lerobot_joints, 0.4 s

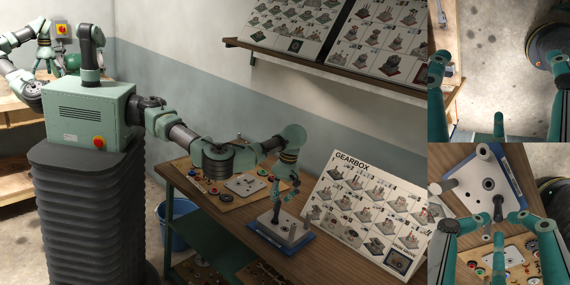R joints 96 136 -86 90 -136 122 12, -28 -711 155, -1 1 -100, 16 99 1, 30, tips 0 -23 146, 20 12 147, -20 12 147. L joints 120 64 -100 87 -129 137 -118, 460 449 321, 0 0 -100, 0 -100 0, 142, tips 0 82 147, 71 -41 147, -71 -41 147. Torso joints 356. Base. Camera -1061 -569 842, 89 10 -44, 15 -98 9
{"right_j1.pos": 96.2, "right_j2.pos": 135.6, "right_j3.pos": -86.5, "right_j4.pos": 90.3, "right_j5.pos": -136.2, "right_j6.pos": 121.8, "right_j7.pos": 11.5, "right_grip.pos": 21, "right_thumb_x.pos": 0.0, "right_thumb_y.pos": -23.2, "right_thumb_z.pos": 146.3, "right_index_x.pos": 20.4, "right_index_y.pos": 11.6, "right_index_z.pos": 146.7, "right_middle_x.pos": -19.9, "right_middle_y.pos": 11.6, "right_middle_z.pos": 146.8, "left_j1.pos": 119.9, "left_j2.pos": 63.7, "left_j3.pos": -100.2, "left_j4.pos": 87.0, "left_j5.pos": -129.2, "left_j6.pos": 136.9, "left_j7.pos": -117.7, "left_grip.pos": 100, "left_thumb_x.pos": 0.0, "left_thumb_y.pos": 82.0, "left_thumb_z.pos": 146.6, "left_index_x.pos": 71.1, "left_index_y.pos": -41.0, "left_index_z.pos": 146.5, "left_middle_x.pos": -71.1, "left_middle_y.pos": -41.0, "left_middle_z.pos": 146.5, "t1.pos": 355.9, "forward.pos": 0.0, "left.pos": 0.0, "turn_left.pos": 0.0}

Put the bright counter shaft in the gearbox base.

{"right_j1.pos": 94.3, "right_j2.pos": 128.3, "right_j3.pos": -81.8, "right_j4.pos": 99.2, "right_j5.pos": -136.5, "right_j6.pos": 128.3, "right_j7.pos": 23.8, "right_grip.pos": 22, "right_thumb_x.pos": 0.0, "right_thumb_y.pos": -23.5, "right_thumb_z.pos": 146.3, "right_index_x.pos": 20.9, "right_index_y.pos": 11.9, "right_index_z.pos": 146.7, "right_middle_x.pos": -20.3, "right_middle_y.pos": 12.0, "right_middle_z.pos": 146.8, "left_j1.pos": 119.8, "left_j2.pos": 63.7, "left_j3.pos": -100.2, "left_j4.pos": 87.0, "left_j5.pos": -129.2, "left_j6.pos": 136.9, "left_j7.pos": -117.6, "left_grip.pos": 100, "left_thumb_x.pos": 0.0, "left_thumb_y.pos": 82.0, "left_thumb_z.pos": 146.6, "left_index_x.pos": 71.1, "left_index_y.pos": -41.0, "left_index_z.pos": 146.5, "left_middle_x.pos": -71.1, "left_middle_y.pos": -41.0, "left_middle_z.pos": 146.5, "t1.pos": 356.0, "forward.pos": -0.1, "left.pos": -0.1, "turn_left.pos": 0.0}
